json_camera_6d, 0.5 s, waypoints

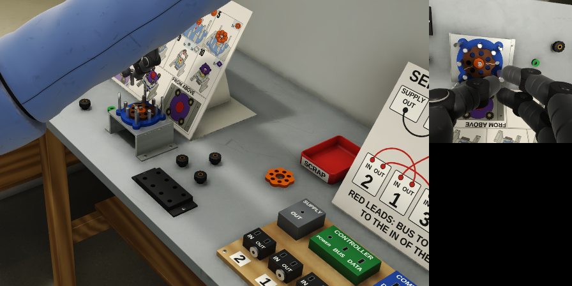R -162 -154 1415, -14 80 58, -64 -52 57, 0, tips 0 -11 176, 15 11 178, -15 6 177. Camera 832, 5 -82 -56
{"arm": {"position": [-0.162, -0.154, 1.415], "rotation": [-0.760, 0.294, -0.579, -0.635, -0.522, 0.569], "gripper": 0.000, "thumb": [0.000, -0.011, 0.176], "index": [0.015, 0.011, 0.178], "middle": [-0.015, 0.006, 0.177]}}

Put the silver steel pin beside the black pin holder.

{"arm": {"position": [-0.152, -0.150, 1.393], "rotation": [-0.838, 0.228, -0.495, -0.528, -0.564, 0.635], "gripper": 0.000, "thumb": [0.000, -0.008, 0.174], "index": [0.015, 0.006, 0.176], "middle": [-0.015, 0.006, 0.177]}}
